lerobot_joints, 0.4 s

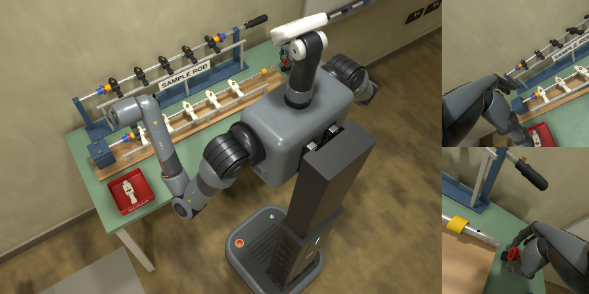R joints -5 40 -5 90 22 -48 30, 519 -495 85, 0 0 -100, 94 -35 0, 13, tips 16 27 123, 25 68 125, 6 45 64, -13 42 57. L joints 8 21 13 137 24 -109 8, 469 336 372, 0 0 -100, -100 0 0, 96, tips 17 13 122, 29 -106 123, 6 -107 125, -18 -107 121. Torso joints 833. Base. Camera -323 515 1390, 44 -30 -85, -63 -78 -4
{"right_j1.pos": -4.9, "right_j2.pos": 40.0, "right_j3.pos": -4.8, "right_j4.pos": 89.6, "right_j5.pos": 21.8, "right_j6.pos": -48.2, "right_j7.pos": 30.2, "right_grip.pos": 13, "right_thumb_x.pos": 15.8, "right_thumb_y.pos": 27.1, "right_thumb_z.pos": 123.2, "right_index_x.pos": 25.4, "right_index_y.pos": 67.7, "right_index_z.pos": 124.9, "right_middle_x.pos": 5.6, "right_middle_y.pos": 44.9, "right_middle_z.pos": 63.9, "right_ring_x.pos": -13.5, "right_ring_y.pos": 41.8, "right_ring_z.pos": 57.0, "left_j1.pos": 8.4, "left_j2.pos": 20.5, "left_j3.pos": 13.0, "left_j4.pos": 136.8, "left_j5.pos": 24.0, "left_j6.pos": -108.8, "left_j7.pos": 8.4, "left_grip.pos": 100, "left_thumb_x.pos": 16.9, "left_thumb_y.pos": 12.7, "left_thumb_z.pos": 122.0, "left_index_x.pos": 29.1, "left_index_y.pos": -106.0, "left_index_z.pos": 123.5, "left_middle_x.pos": 5.6, "left_middle_y.pos": -106.9, "left_middle_z.pos": 124.6, "left_ring_x.pos": -18.0, "left_ring_y.pos": -107.0, "left_ring_z.pos": 121.0, "t1.pos": 832.9, "forward.pos": 0.0, "left.pos": 0.0, "turn_left.pos": 0.0}

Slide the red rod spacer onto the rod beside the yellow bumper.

{"right_j1.pos": -2.6, "right_j2.pos": 37.9, "right_j3.pos": -6.6, "right_j4.pos": 89.9, "right_j5.pos": 18.2, "right_j6.pos": -50.5, "right_j7.pos": 32.6, "right_grip.pos": 0, "right_thumb_x.pos": 18.3, "right_thumb_y.pos": 39.4, "right_thumb_z.pos": 120.4, "right_index_x.pos": 24.5, "right_index_y.pos": 55.3, "right_index_z.pos": 121.7, "right_middle_x.pos": 5.6, "right_middle_y.pos": 44.9, "right_middle_z.pos": 63.7, "right_ring_x.pos": -13.3, "right_ring_y.pos": 41.5, "right_ring_z.pos": 57.2, "left_j1.pos": 8.5, "left_j2.pos": 20.6, "left_j3.pos": 12.9, "left_j4.pos": 136.7, "left_j5.pos": 24.0, "left_j6.pos": -108.8, "left_j7.pos": 8.4, "left_grip.pos": 100, "left_thumb_x.pos": 16.9, "left_thumb_y.pos": 12.6, "left_thumb_z.pos": 122.0, "left_index_x.pos": 29.1, "left_index_y.pos": -106.0, "left_index_z.pos": 123.5, "left_middle_x.pos": 5.6, "left_middle_y.pos": -106.9, "left_middle_z.pos": 124.6, "left_ring_x.pos": -18.0, "left_ring_y.pos": -107.0, "left_ring_z.pos": 121.0, "t1.pos": 832.9, "forward.pos": -0.1, "left.pos": 0.0, "turn_left.pos": 0.0}
